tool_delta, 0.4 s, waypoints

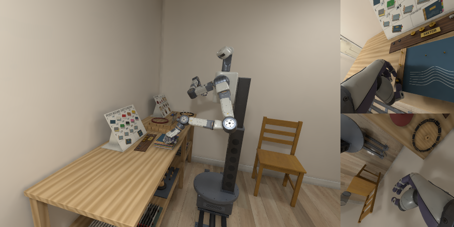R 470 255 2108, 90 35 -26, -25 91 34, 13, tips 15 33 124, 24 61 125, 7 61 125, -10 40 66, -21 39 59. L 29 553 1200, 0 100 0, 96 0 30, 12, tips 17 -28 107, 17 -66 108, 6 -43 69, -10 -42 60, -22 -40 55. Base. Camera 590, 1 25 97, 100 -5 0

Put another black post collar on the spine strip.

R500500500500500500501t500499500m500500500r500500500l500500500 L510470469500501501501t500500500i500500499m500500505r500502504l501502503 B500500500
